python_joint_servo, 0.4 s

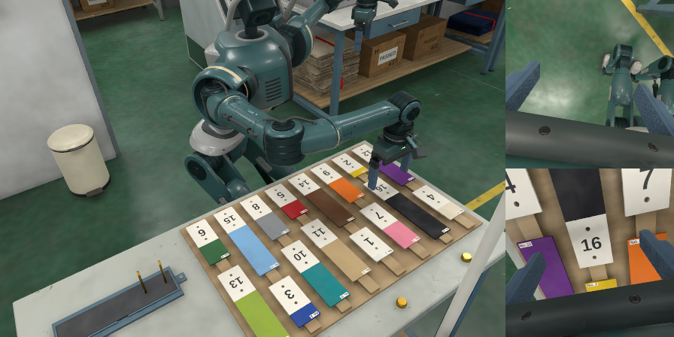R joints 98 33 -94 87 -83 91 -97, 512 -155 874, 0 -1 -100, -48 -87 1, 110. L joints 171 83 -133 125 -61 115 -135, 273 359 1014, 1 1 -100, 1 -100 -1, 110. Torso joints 263. Base. Camera 609 -1002 1570, -40 66 -63, 88 48 -6
right.servo_j([1.716, 0.582, -1.644, 1.520, -1.457, 1.590, -1.701])
right.gripper.move(0.110)
left.servo_j([2.977, 1.455, -2.324, 2.187, -1.071, 2.012, -2.348])
left.gripper.move(0.110)
torso.move(0.263)
base.move(0.000, 0.000, 0.000)

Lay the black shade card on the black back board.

right.servo_j([1.683, 0.577, -1.632, 1.514, -1.478, 1.573, -1.675])
left.servo_j([2.978, 1.453, -2.323, 2.185, -1.069, 2.013, -2.348])
